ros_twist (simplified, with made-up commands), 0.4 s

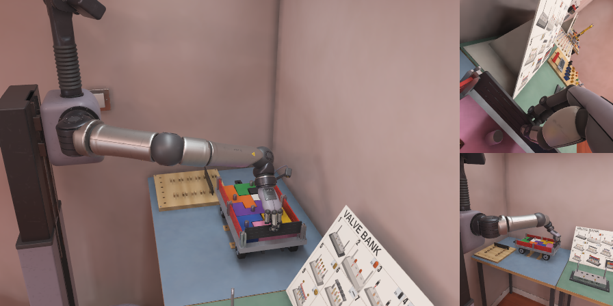R 595 -353 126, -1 -4 -100, -1 -100 4, 0, tips 13 32 104, 20 44 105, 5 45 104, -8 36 47. Base. Camera 232 -1395 873, 20 88 -42, 98 -22 1

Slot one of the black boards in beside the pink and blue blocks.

twist: {linear: {x: 0.001, y: -0.001, z: -0.033}, angular: {x: 0.00, y: 0.00, z: 0.00}}
gripper: {position: 0.000}
thumb: {thumb_x: 0.000, thumb_y: 0.000, thumb_z: 0.000}
index: {index_x: 0.000, index_y: 0.000, index_z: 0.000}
middle: {middle_x: 0.000, middle_y: 0.000, middle_z: 0.000}
ring: {ring_x: 0.000, ring_y: 0.000, ring_z: 0.000}
cmd_vel: {linear: {x: 0.000, y: 0.000}, angular: {z: 0.000}}
